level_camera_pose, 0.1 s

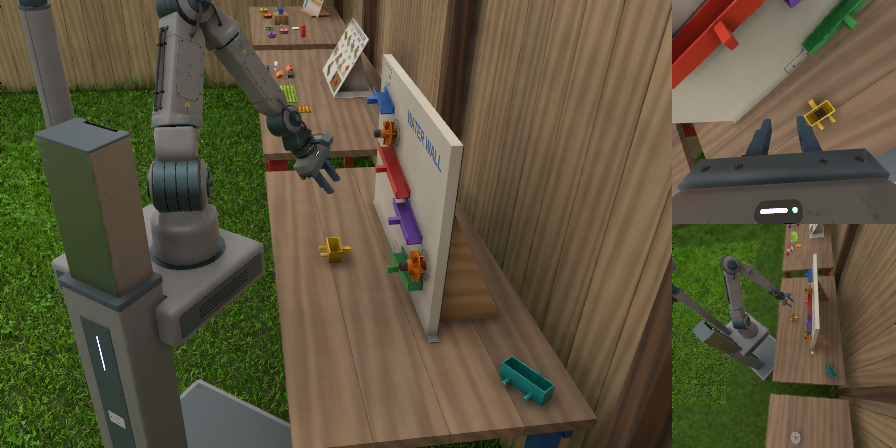R 4 745 1442, 54 83 14, -34 37 -86, 36. Base. Camera 967, 1 52 86, 100 -2 0
R501686611554583514466537414036 B500500500

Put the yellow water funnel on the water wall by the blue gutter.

R504692609551586509430547446036
